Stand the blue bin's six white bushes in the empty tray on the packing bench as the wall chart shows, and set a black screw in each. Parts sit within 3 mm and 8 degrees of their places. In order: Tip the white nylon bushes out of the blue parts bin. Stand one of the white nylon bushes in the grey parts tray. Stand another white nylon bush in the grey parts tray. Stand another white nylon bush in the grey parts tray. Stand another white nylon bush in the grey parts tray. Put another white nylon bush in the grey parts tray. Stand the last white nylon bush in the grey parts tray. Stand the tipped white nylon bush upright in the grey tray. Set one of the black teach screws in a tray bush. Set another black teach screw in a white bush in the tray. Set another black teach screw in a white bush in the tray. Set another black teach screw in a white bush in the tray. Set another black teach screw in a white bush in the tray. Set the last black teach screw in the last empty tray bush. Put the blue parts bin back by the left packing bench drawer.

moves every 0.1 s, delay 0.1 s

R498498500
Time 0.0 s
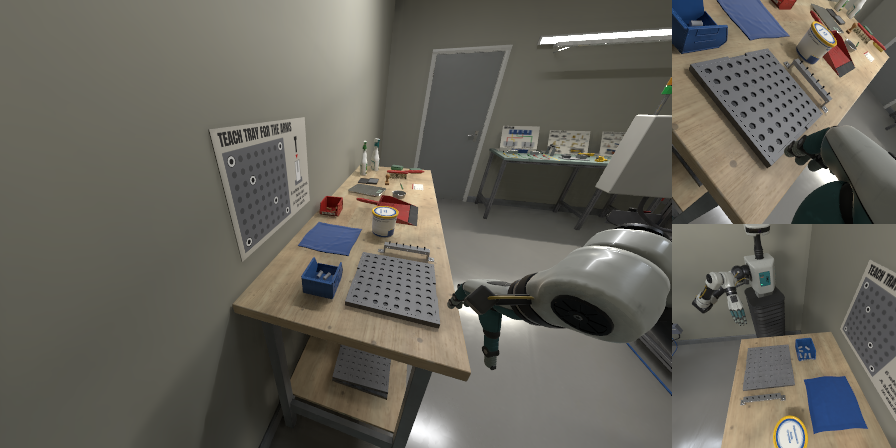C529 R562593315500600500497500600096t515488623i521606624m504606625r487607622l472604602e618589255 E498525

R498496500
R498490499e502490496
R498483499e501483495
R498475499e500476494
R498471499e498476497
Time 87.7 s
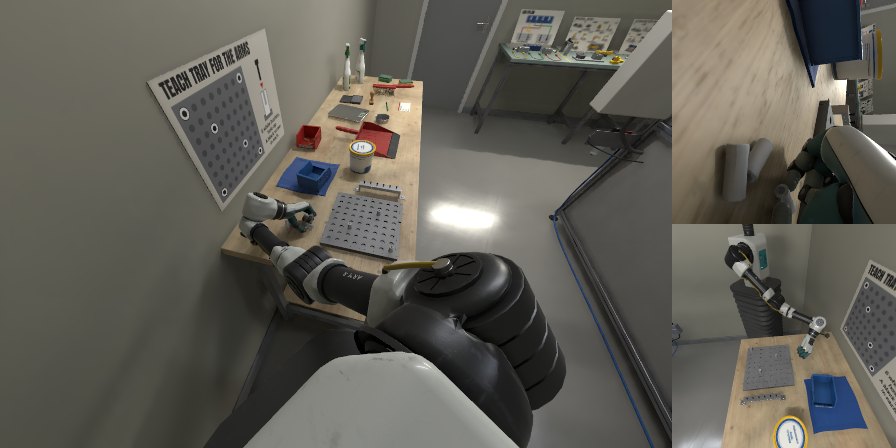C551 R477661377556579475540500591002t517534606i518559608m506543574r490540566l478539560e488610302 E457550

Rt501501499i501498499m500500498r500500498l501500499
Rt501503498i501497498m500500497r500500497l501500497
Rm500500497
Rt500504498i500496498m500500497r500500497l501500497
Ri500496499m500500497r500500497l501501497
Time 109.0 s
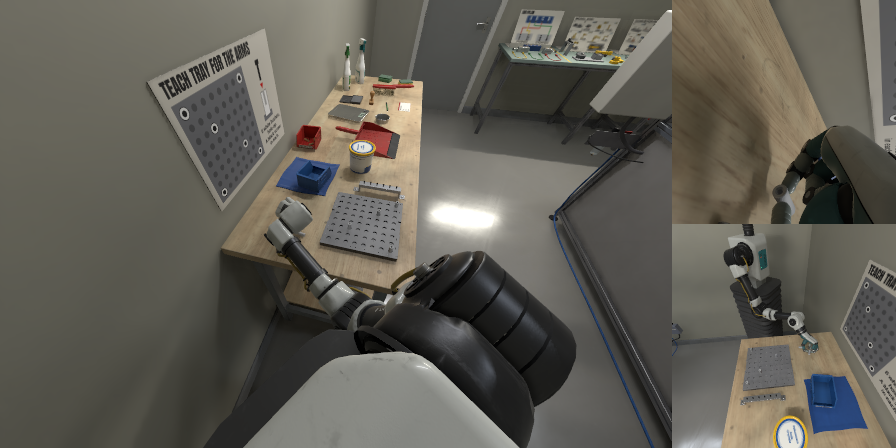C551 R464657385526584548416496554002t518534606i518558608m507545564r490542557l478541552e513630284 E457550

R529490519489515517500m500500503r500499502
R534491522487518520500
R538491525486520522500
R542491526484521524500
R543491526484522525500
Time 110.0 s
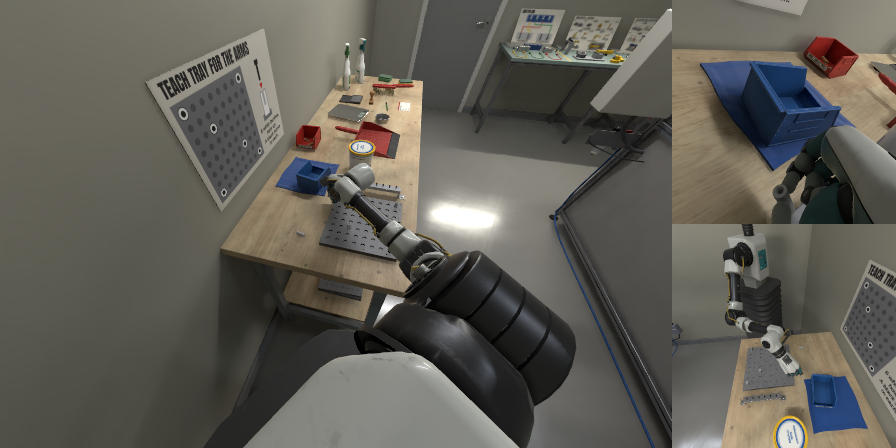C551 R498651407470596500475492597002t518534606i518558608m507544568r490541560l479541554e555613311 E457550

R524498514491513514500
R517503510493510511500
R511505506496507507500
R505505502498503503500
hold
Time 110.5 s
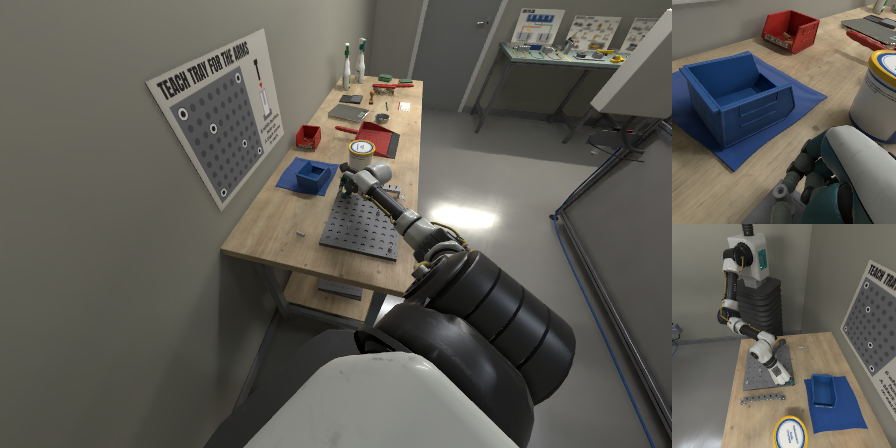C551 R505652411455589496490500600002t518534606i518558608m507544568r490541560l479541554e560609313 E457550

hold
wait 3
R499497498
hold
hold
hold
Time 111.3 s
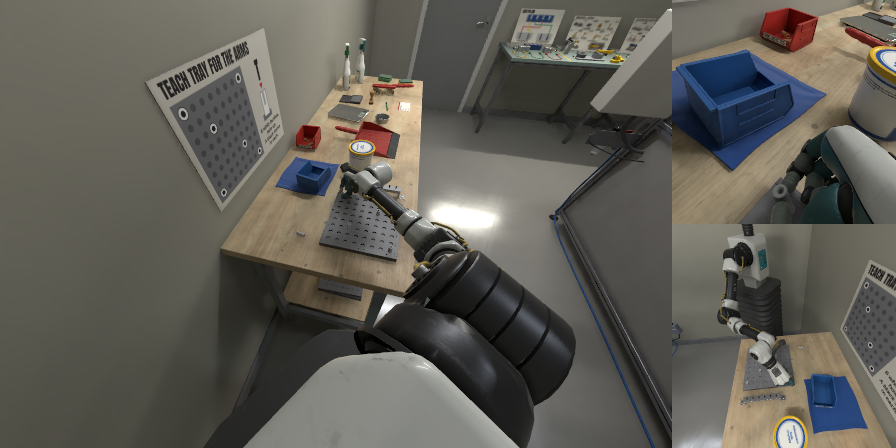C551 R505652411455589496490500600002t518534606i518558608m507544568r490541560l479541554e560609313 E457550

R498501500t499500500i501497498r500500501l500500501
R497503500
R497504500
R499503499
R499502499500500501500
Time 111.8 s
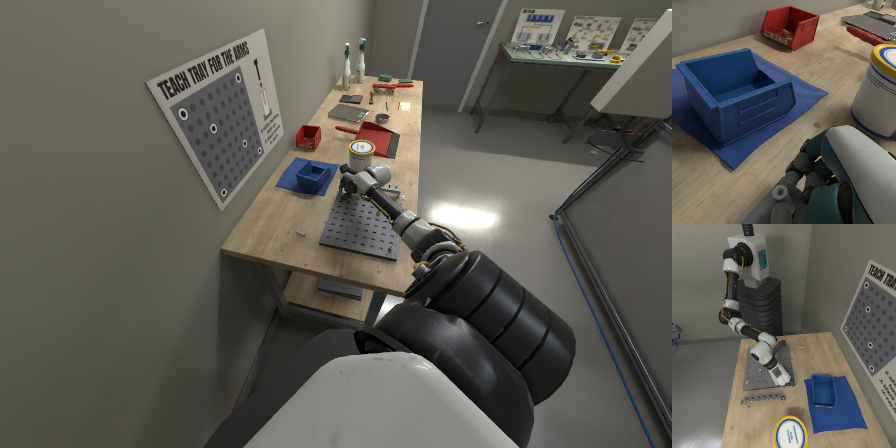C551 R505654412455589496490500600003t517533606i519557607m507544568r490541561l478541555e558609313 E457550

R499501498500500502500
R498501498500500504500
R499500499500500505500
R499501499499500507500
R501501499499500508500
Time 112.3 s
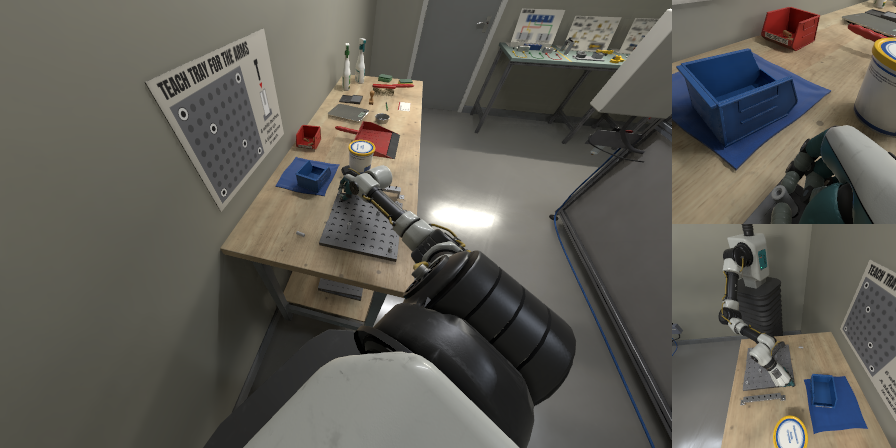C551 R504655412450587495490500600003t517533606i519557607m507544568r490541561l478541555e559609313 E457550

R502501499499500508500
R504499499499500506500
R504499499500500504500
R504499499t500502499
R503500499i500497499r500500499l500500499
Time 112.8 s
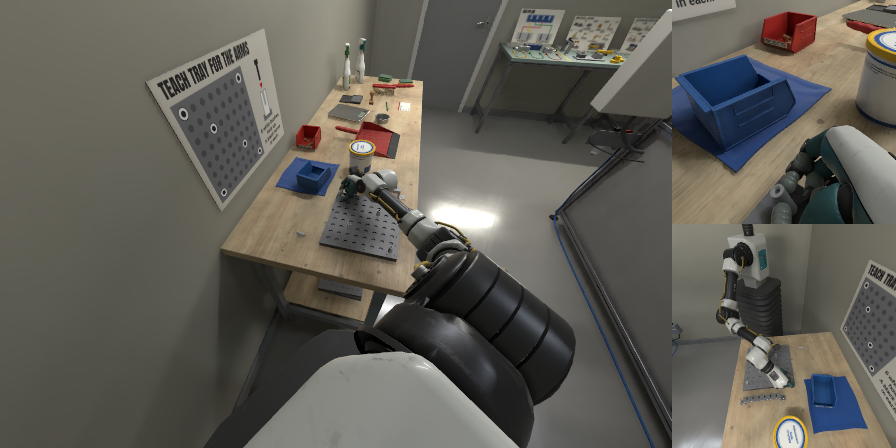C551 R505655412441581494490500600002t517533606i519557607m507544568r490541561l478541555e562608313 E457550

Rt500503499m500500499r500501498
Ri501496498m500500498l500500498
Rt500504498i501495498m500500497r500501498l500501498
Rm500500497r500501497
Rt500502499i500498499m500500499r500500499
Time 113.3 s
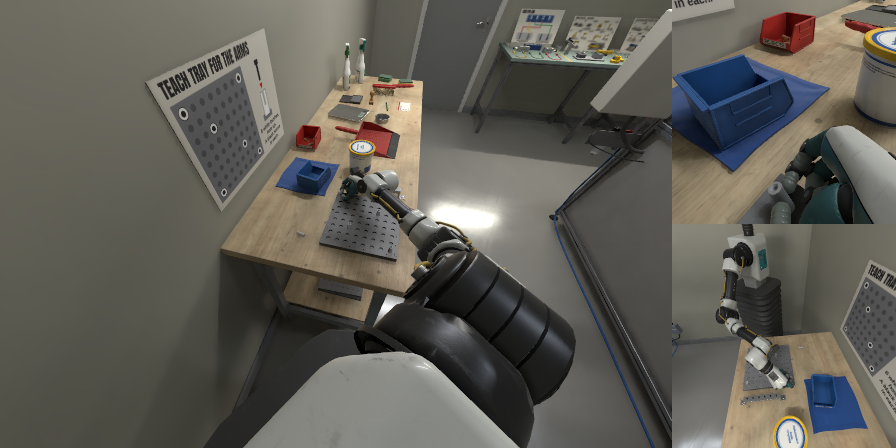C551 R505656412441581494490500600002t518534606i519557607m507544565r490542558l478541552e562607314 E457550

Rt499500500i499500500m500500502r500500501l500499501
Rt500497500i500502500l500499501
Rt500495502i500505500
R499498498500500500500t500494501i500507500m500500502r500500502l500500502
Rt500497500i499506500m500499505r500498504l501499504
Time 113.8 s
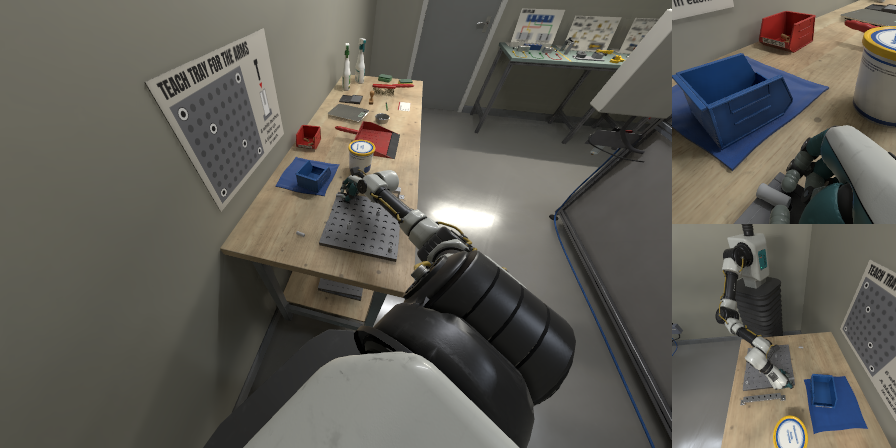C551 R506656412441581494490500600007t518530607i519560607m507544567r490542559l478541553e562607313 E457550

Rm500499505r500499503
Rm500500505l501499504
Rr500500502
Rm500500502
Rr500500502l500500501
Rr500500502
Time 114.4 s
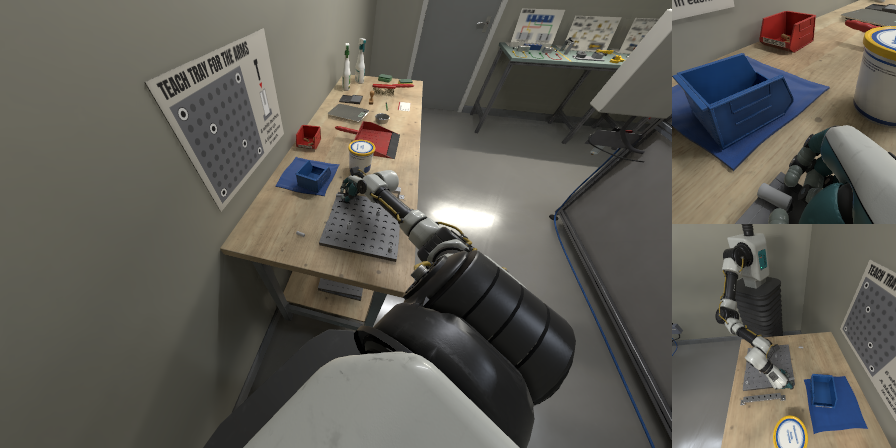C551 R505656412441581494490500600011t518528607i518565607m507543574r490541565l478539559e562608313 E457550

hold
Rr500499501
R499493499500500499500r500499501
R499486499499501498500
R495480495498502494500
R489480487495503488500
R481485479493504482500
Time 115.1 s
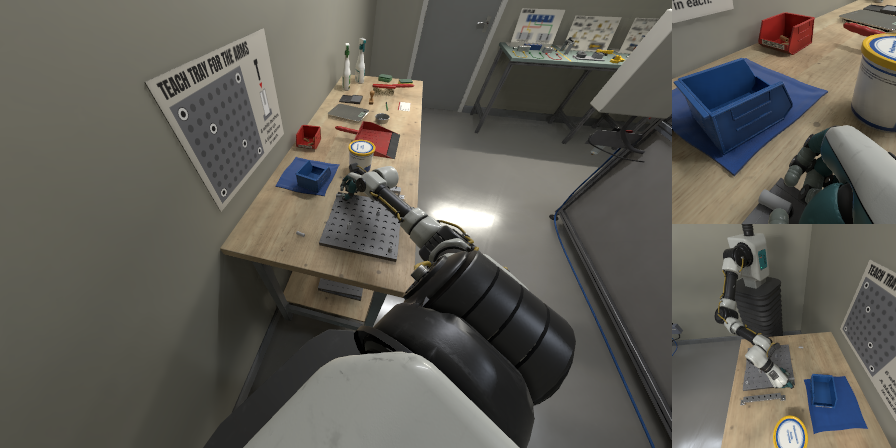C551 R505651411445584494492502600011t518528607i518565607m507543574r490540566l478539559e562607313 E457550

R477491474491506478500
R472496470490508475500
R468498466489509471500
R464500463488509467500
R462501460488509464500
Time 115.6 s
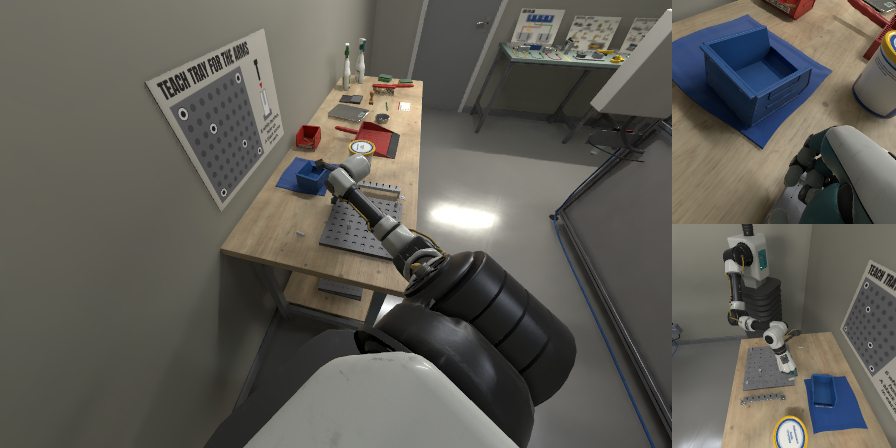C551 R496649399475596486506516598011t518528607i518565607m507543574r490540566l478539559e544616312 E457550

R461502458489509462500
R461502457491508462500
R463502458494507463500
R466502461497506465500
R471502466500505469500
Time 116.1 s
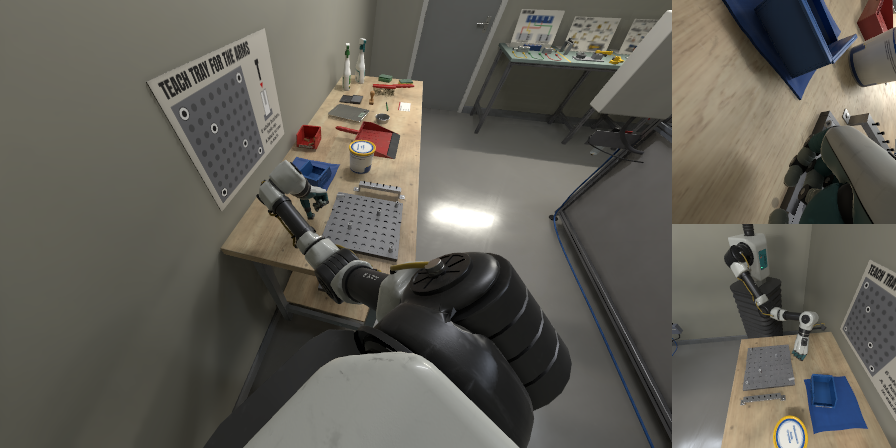C551 R481651380529591470533520592011t518528607i518565607m507543574r490540566l478539559e500616304 E457550

R475503470501504474500
R480506476502503479500
R486510483502502485500
R493510490502501491500
R498505495501500496500
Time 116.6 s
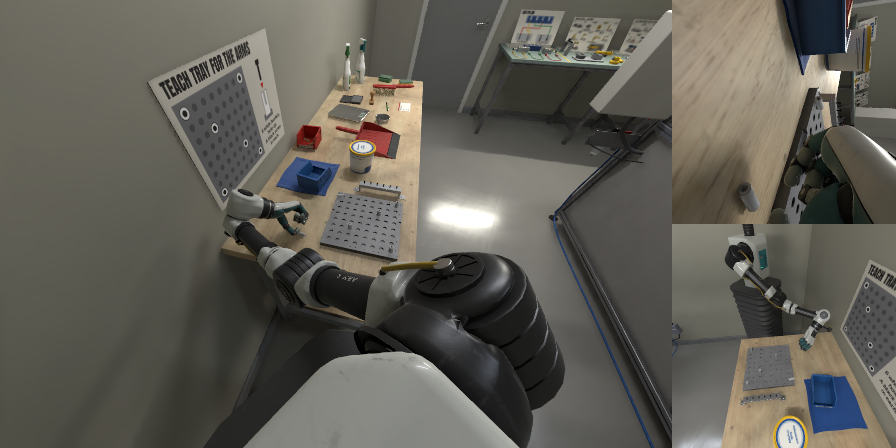C551 R471654367562572469544501590011t518528607i518565607m507543574r490540566l478539559e482606300 E457550

hold
hold
hold
hold
R499505498500498500500
R499511498500497500500
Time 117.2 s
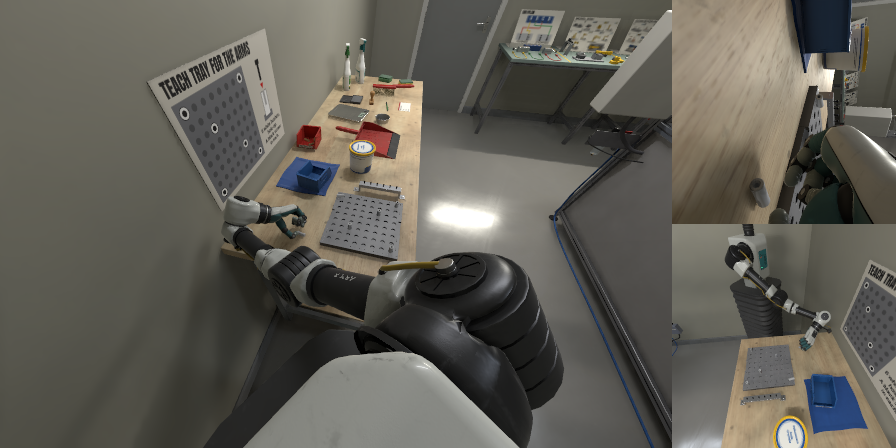C551 R471655367564571469544500590011t518528607i518565607m507543574r490540566l478539559e481606300 E457550

R500514498
R501510499
R500506499
R500504499
hold
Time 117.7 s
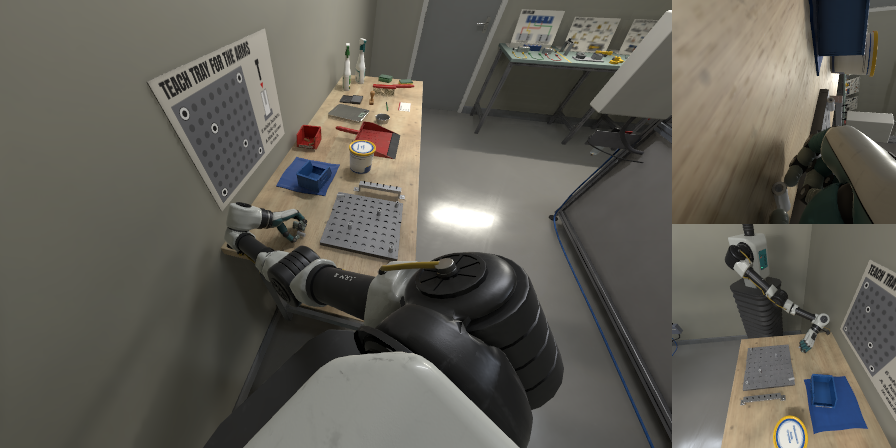C551 R471660367565571471541500591011t518528607i518565607m507543574r490540566l478539559e481606300 E457550

hold
hold
Rt500505500i500496500
hold
Ri501496500
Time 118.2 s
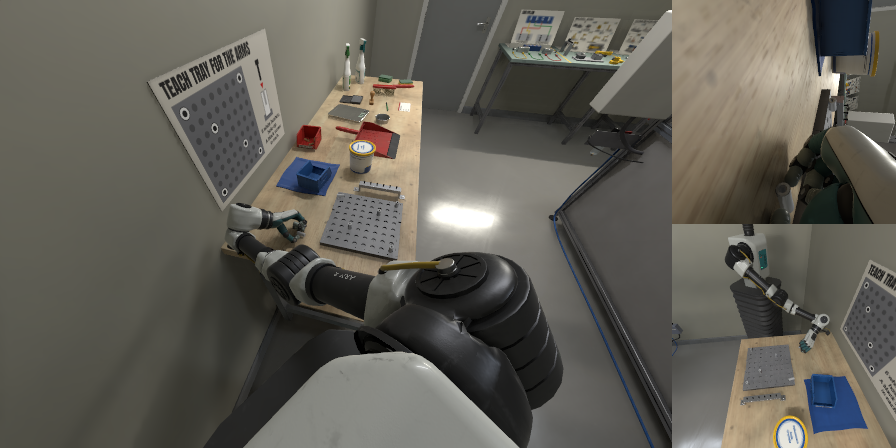C551 R471661367564571471541500591008t517530606i518564607m507543574r490540566l478539559e481606300 E457550

Rt501502500i501495500
hold
Rt500498500i500496500
Rt500496500i500496500
Rt501500499i500499499
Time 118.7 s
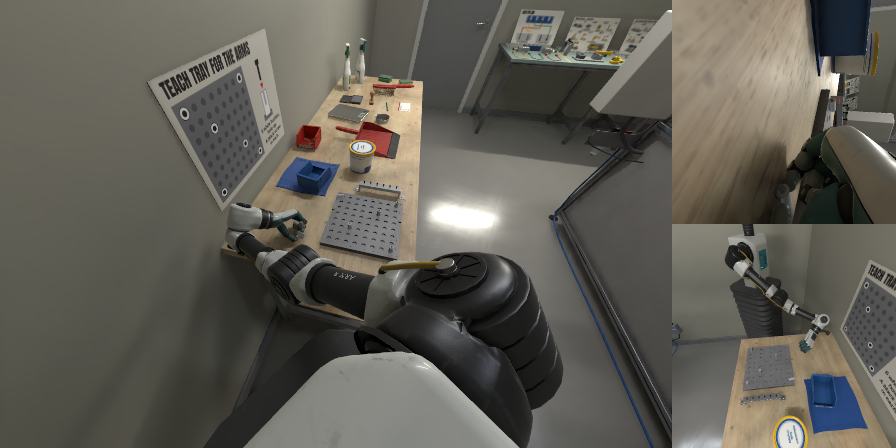C551 R471661367564571471542500591004t517532606i518558607m507543574r490540566l478539559e481606300 E457550

Rt501504498i501497498m500500498r500500498l501500498
Rt501506498i501497498m500500497r500500497
Rm500500497l501501497
Ri500496499m500500497r500500497
Rm500500497r500500497l500500498
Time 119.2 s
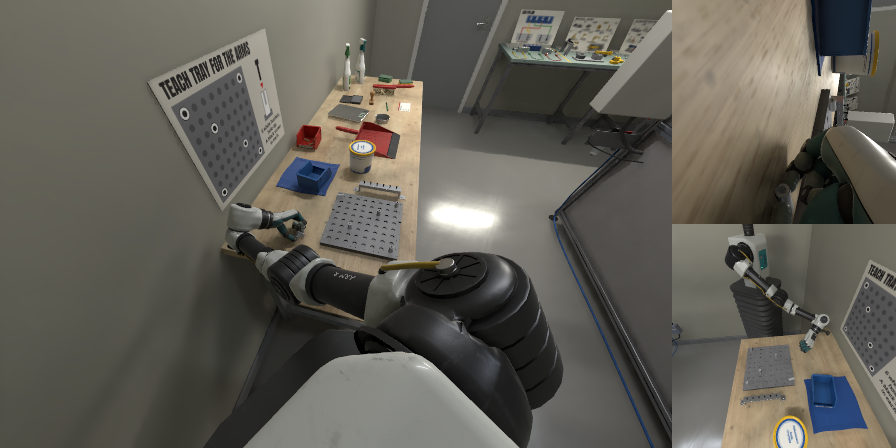C551 R471661367564571471541500591002t518534605i519558607m507544570r490540563l479540556e481606300 E457550

Rm500500497r500500497l500500498
Rm500500497r500500497l500500498
hold
R500498498m500500497r500501497l500501498
R500496498
R501492498501500503500
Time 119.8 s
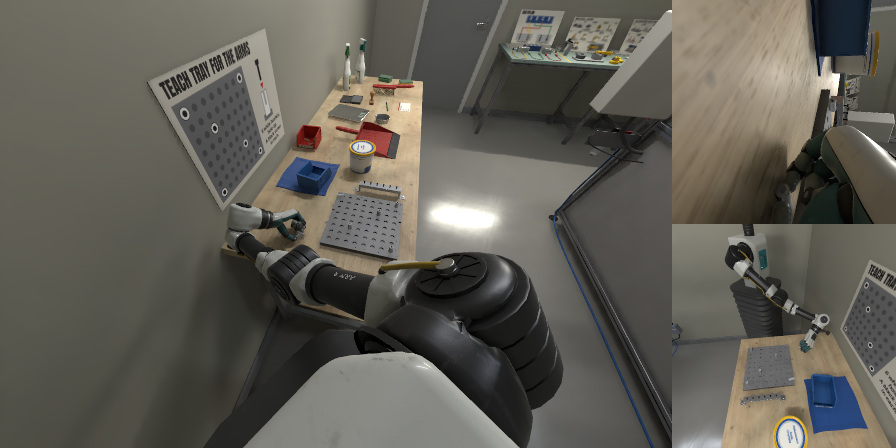C551 R471660367564571471541500591002t518534606i518558607m507544565r490541558l479541553e481606300 E457550

R503488498503501506500t500501500i501497499m500501498r499501499l500501499
R507487497505502510500i500498499m500501500r499501500l500500501
R510488496506502513500m500500502r500501502
R514489495508503517500m500500503l501499502
R518489494510503519500r500500502
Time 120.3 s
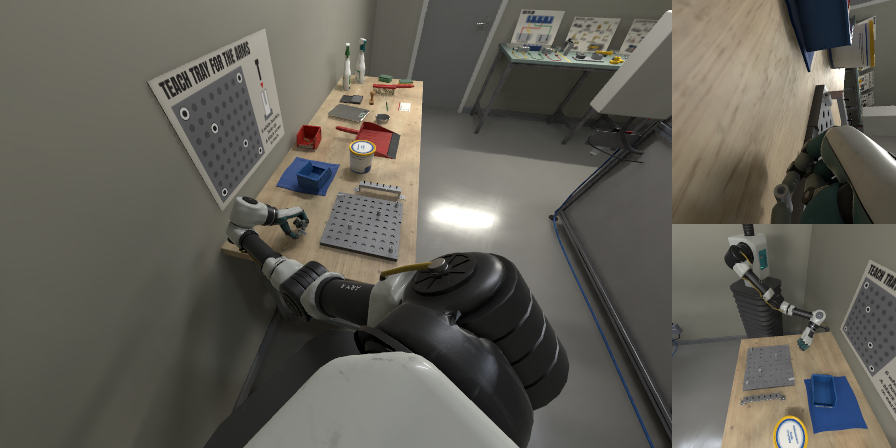C551 R473657366552581474543501590002t518534606i518558607m507544565r490542558l478541553e486613295 E457550

R521489494511503522500t500502499i501497499
R523489493513502524500
R525489492514501527500t500503498i501496498m500500499r500501499l500500499
R527490491515501528500m500500498r500501498l500501498
R526491492514499527500m500500497r500501497
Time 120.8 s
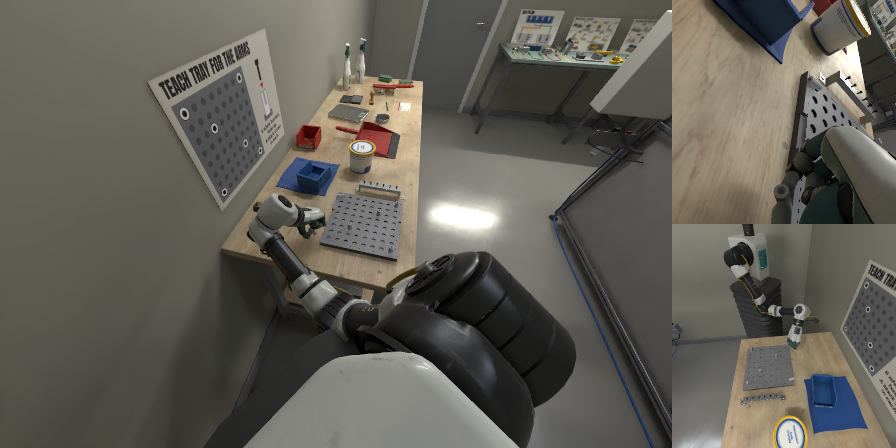C551 R484653364510599494546501589002t518534606i519558607m507544566r490542559l479541553e509630281 E457550

R523492493513498524500t500504498i501495498l500501498
R520494493511498521500t500504499
R518496494510497519500t500502500i500497499
R513500495508497516500m500500502r500500501l500499502
R509505496506497512500t500502499m500500503r500499502
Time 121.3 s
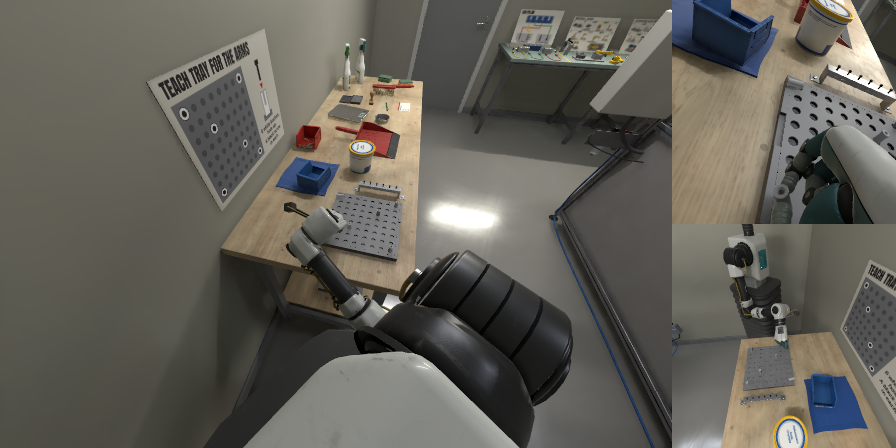C550 R491651362477597511543500590002t518534607i519557608m507544564r490543557l478542551e531634273 E457550

R504505497503499507500r500499503l501499503
R501502499
R499499500m500500502
hold
hold
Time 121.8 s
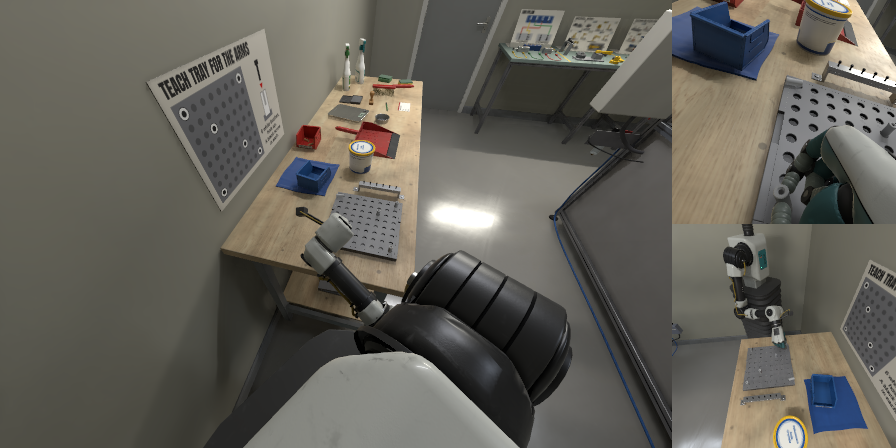C550 R493652361469594514541500591002t518533607i518557608m507544568r490542560l479540554e542633270 E457550

hold
hold
R500499500
hold
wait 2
R498501500
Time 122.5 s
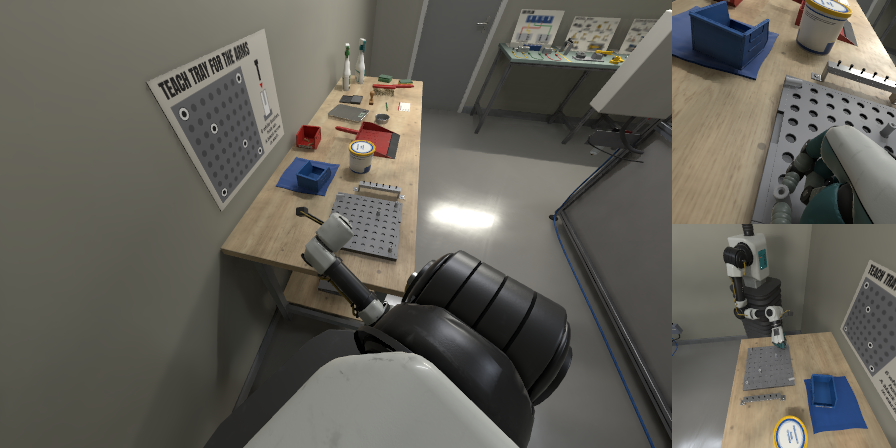C551 R493652362469594514542500591002t518533607i518557608m507544568r490542560l479540554e542633270 E457550

R498502501
R498503501
R499503500
R498503500501500501500
R498502500501500502500
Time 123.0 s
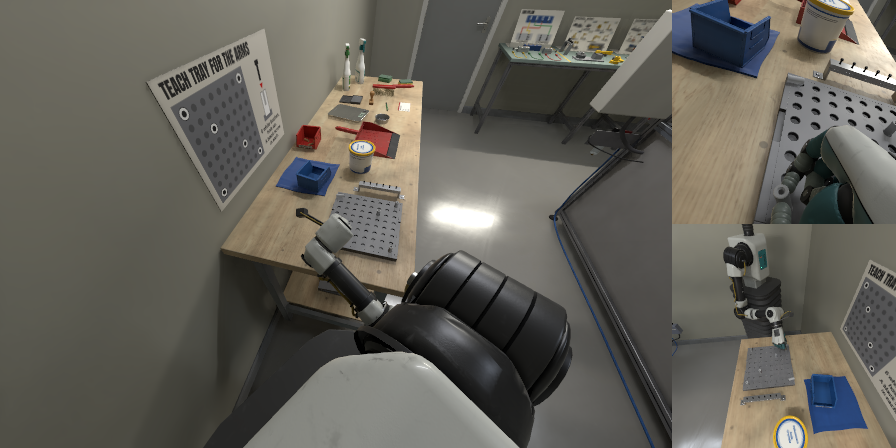C551 R492654362469594514542500591002t518533607i518557608m507544568r490542560l479540554e542633270 E457550

R498501500502500503500
R499500500502500504500
R499501499503500507500
R500501499504500509500
R502501498506500512500
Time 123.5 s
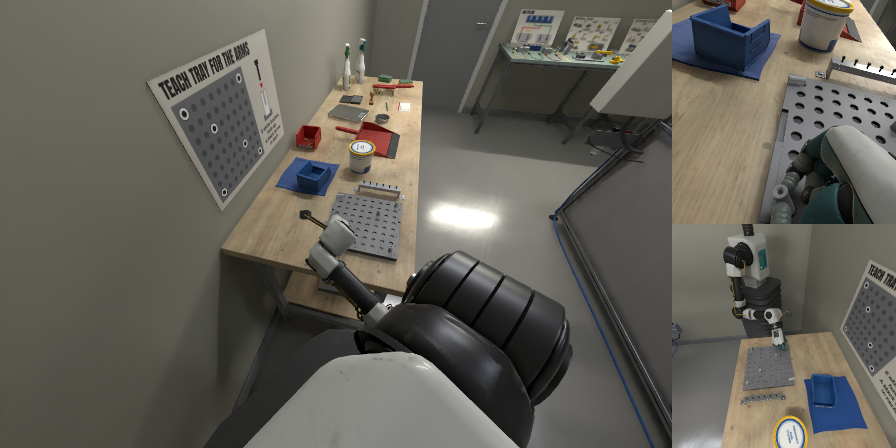C550 R492655362460590518542500591002t517534606i518557608m507544568r490542560l479540554e547633268 E457550

R503500498507500514500
R503500497505500512500
R503500497503500508500
hold
R500500499501500501500
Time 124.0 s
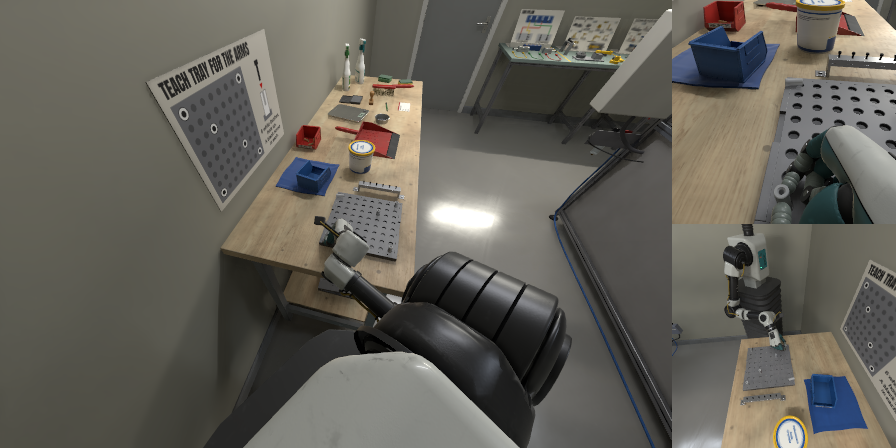C550 R493656362447581524542500591002t517534606i518557608m507544568r490542560l479540554e557630265 E457550

hold
hold
hold
Rt500501499i500499499
Rt501500500i500499500
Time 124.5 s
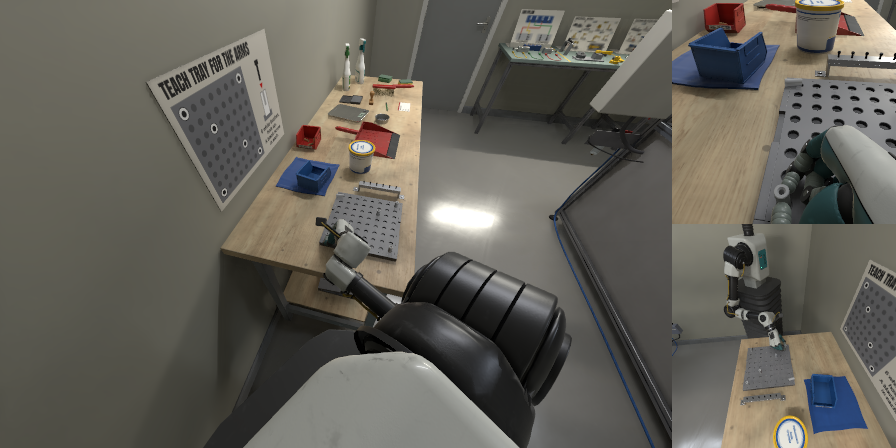C550 R493656362446581525542500591002t517534606i518557608m507544568r490542560l479540554e558630265 E457550

Rt500498500i500502500
Rt500495501i500504500
Rt499493501i499508500m500500502r500500502l500500501
Rt500496500i499507500m500499504l500499502
Rt500499499i499504500m499499505l500499504
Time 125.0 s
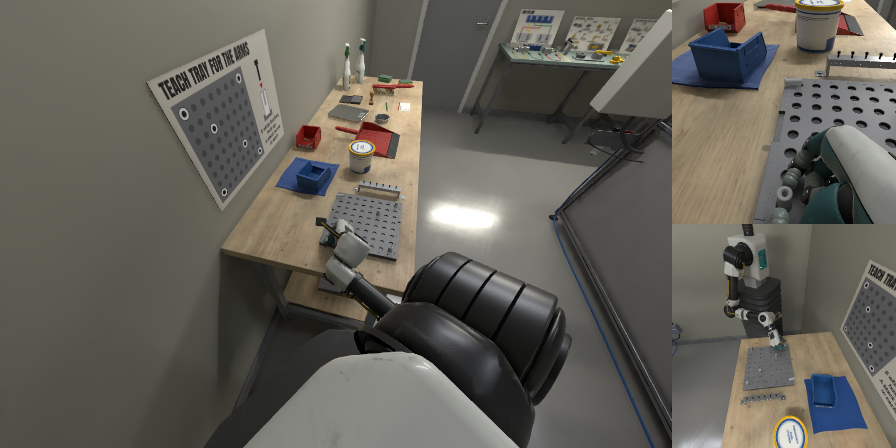C550 R493656362446581525542500591012t517527607i518565608m507544570r490541561l479540555e558630265 E457550

Rt500501499r500500502l500499503
hold
Rm500500501r500500502l500500502
Rr500500502
hold
Rr500499501
Rr500499501
R499495500
R499487500500499499500
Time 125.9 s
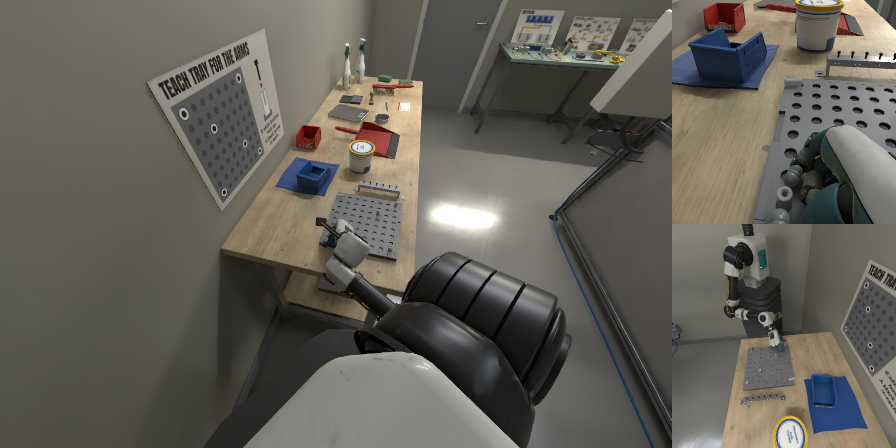C550 R493656362446581525542500591011t517528606i517566608m506543574r490541565l478539560e558630265 E457550

R499481505499499494500
R500480512497498488500
R501483520495496482500
R502488526494495478500
R504492533493495474500
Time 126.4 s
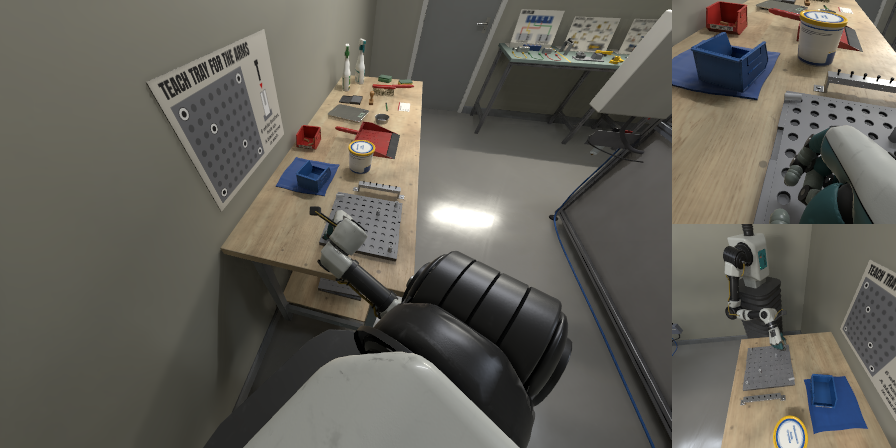C550 R494649367460590519538497593011t517528606i517566608m506543574r490540566l478539560e552630277 E457550

R505495540492494470500
R506496546491493467500
R506497548491493465500
R507498548491493464500
R506498546492493464500
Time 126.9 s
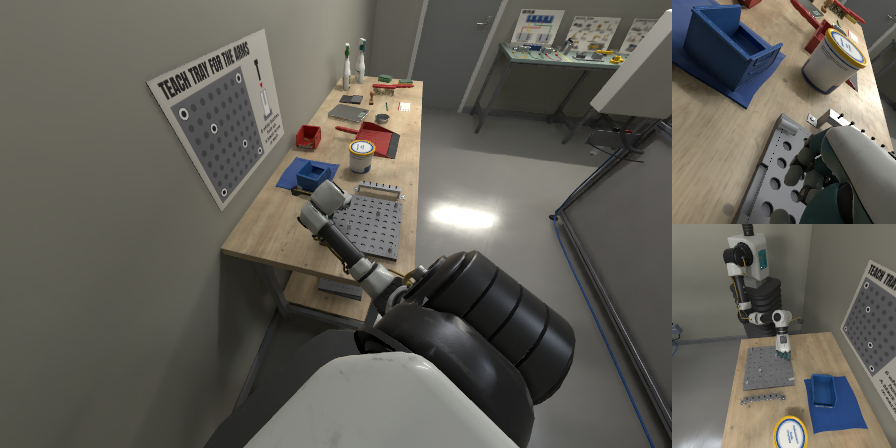C551 R500648387509600504525494597011t517528606i517566608m506543574r490540566l478539560e528625299 E457550

R506499543492493466500
R506499539493494469500
R506500534494494474500
R505502528495495478500
R504505522496495481500
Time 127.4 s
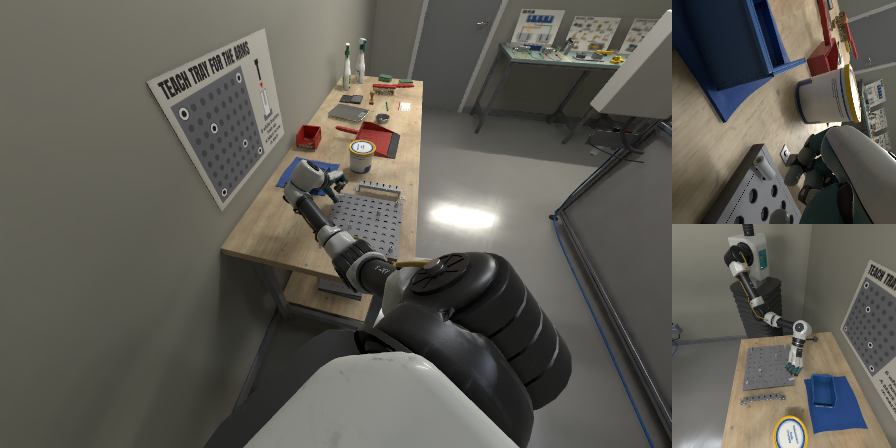C551 R505647406557582494513498599011t517528606i517566608m506543574r490540566l478539560e509612314 E457550

R502509514498496486500
R500510507499497491500
R500506502
R500501500
hold
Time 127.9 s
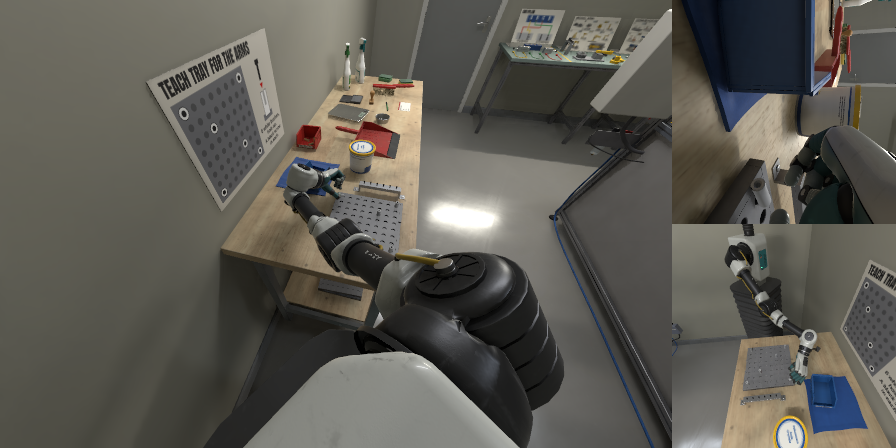C551 R506650412571571494509501600011t517528606i517566608m506543574r490540566l478539560e504605318 E457550

hold
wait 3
R500497498
hold
hold
hold
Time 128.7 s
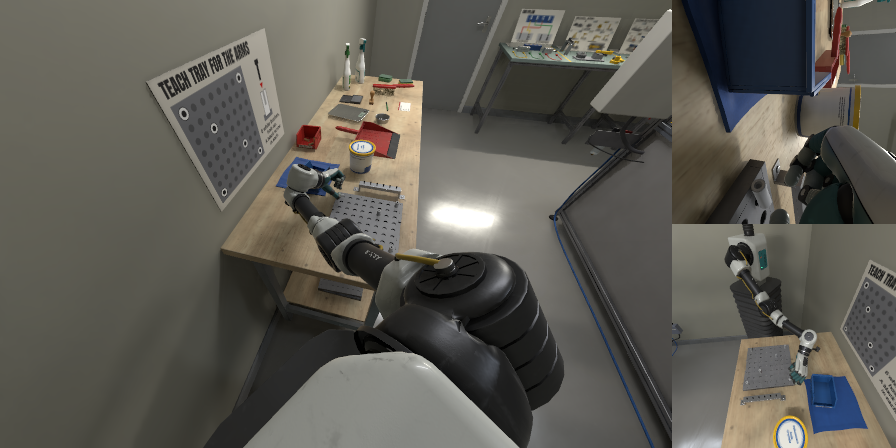C551 R506650412570571494508500600011t517528606i517566608m506543574r490540566l478539560e504606318 E457550

R500504498500499500500
R500510498
R500513498500499500500
R500509499
R500505499
R500503498
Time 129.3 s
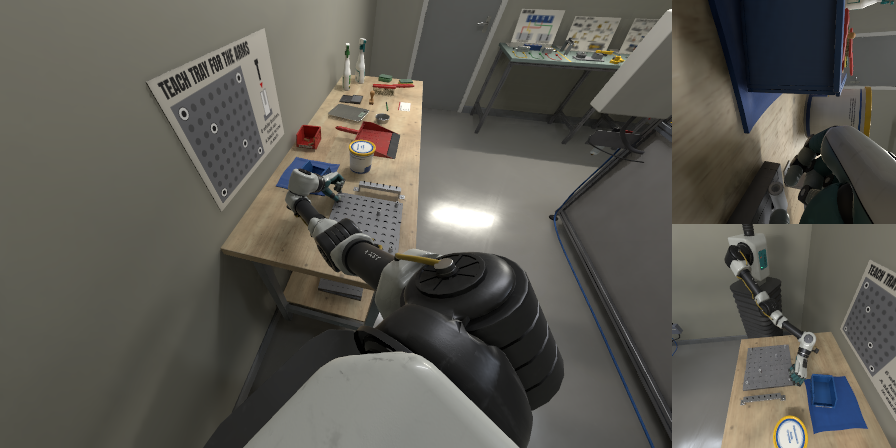C551 R506655412570571495507500600011t517528606i517566608m506543574r490540566l478539560e503605318 E457550

hold
hold
Rt501505500i501495500
hold
Rt500504500
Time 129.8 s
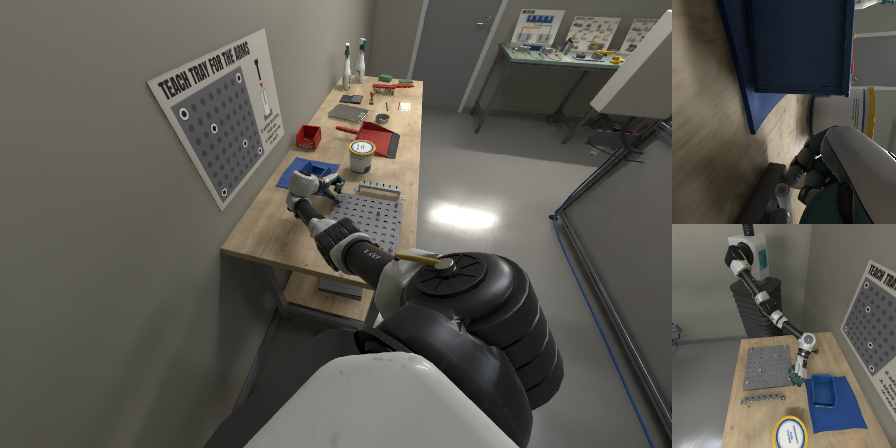C551 R506656412570571495507500600008t517530606i518564608m506543574r490540566l478539560e503605318 E457550

Ri501495500
Rt500501500i500495500
Rt500501500i500495500
Rt500503500i500495500
Rt500500499i500499499
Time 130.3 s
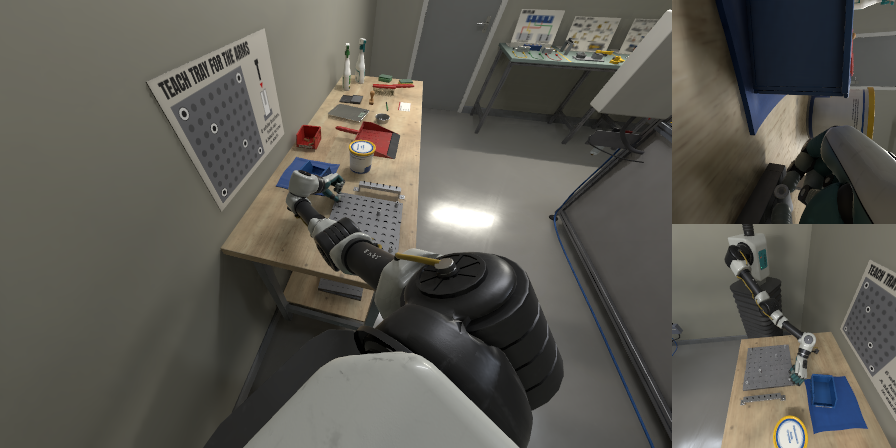C551 R506656412570571495507500600003t517533606i518558608m506543574r490540566l478539560e503605318 E457550

Rt501502498i501497498m500501498r500500498l501500498
Rt501503498m500500497r500500497
Rt501504498i501496498m500500497l501500497
Rm500500497r500500497l501500497
Ri500495499m500500497r500500497
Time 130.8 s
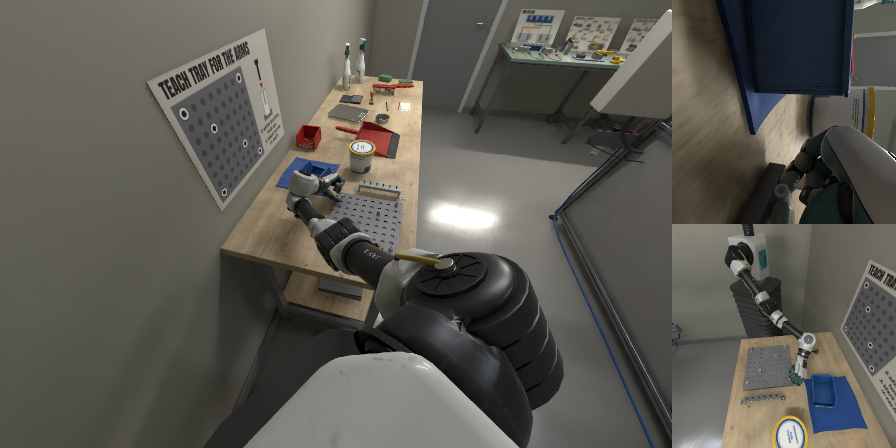C551 R506656412570571495507500600001t518534605i519558607m506543570r490540562l479539557e503605318 E457550

Rm500500497l500500498
Rm500500497r500500497l500500498
hold
R501499498i501495498m500500497r500501497l500501498
R501498498
R501495498501500502500
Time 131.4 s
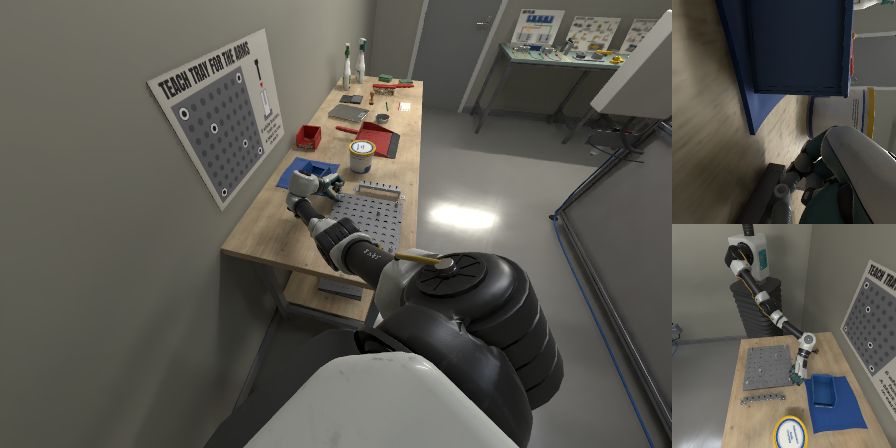C551 R506656412570571495507500600001t518534606i518558608m506544565r491541558l479540553e503605318 E457550

R501491498502501506500m500501498r499501499l500501498
R502489498503503511500t499502499i500497498m500501499l500501499
R503489499504505516500t499501500i500498499m500501501r499501501
R503492499505506519500m500500503r500500502l500500502
R503493498505506520500
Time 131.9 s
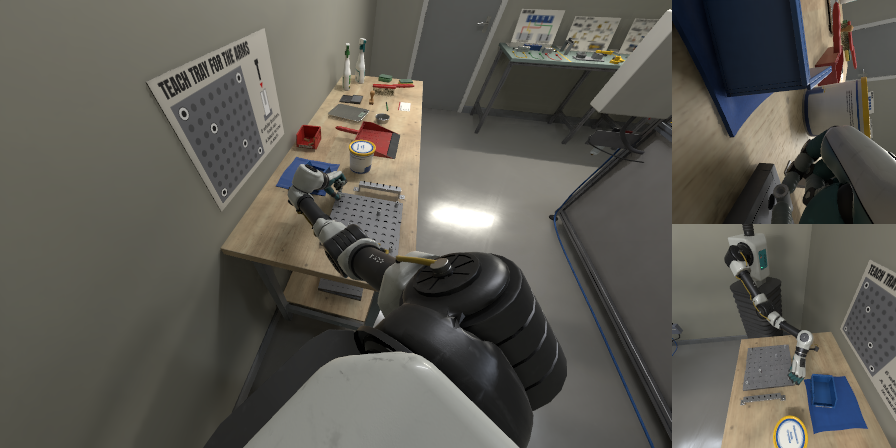C551 R506653412555584496513497599002t517534606i518558608m506544565r490542558l478541552e510610316 E457550

R502493498505506520500m500499503r500500502l501499502
R502493498505506520500
R503493499505506520500
R503494499505506520500
R503494499505506520500
